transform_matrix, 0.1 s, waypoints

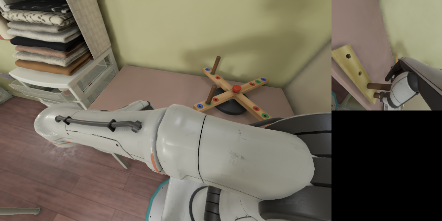R 250 290 110, 5 -64 -76, 100 1 5, 23, tips 22 35 177, 22 99 178, 9 62 105, -14 57 94, -31 55 85. Camera 13 177 558, 61 16 -78, 25 -97 0
matrix: 0.030 0.999 0.045 0.250 0.765 0.006 -0.644 0.290 -0.643 0.054 -0.764 0.110; gripper: 0.023; thumb: 0.022 0.035 0.177; index: 0.022 0.099 0.178; middle: 0.009 0.062 0.105; ring: -0.014 0.057 0.094; little: -0.031 0.055 0.085

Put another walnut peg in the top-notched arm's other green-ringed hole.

matrix: 0.031 0.999 0.045 0.251 0.766 0.005 -0.643 0.282 -0.642 0.054 -0.765 0.101; gripper: 0.022; thumb: 0.021 0.035 0.176; index: 0.021 0.099 0.177; middle: 0.009 0.062 0.106; ring: -0.014 0.057 0.093; little: -0.030 0.055 0.085
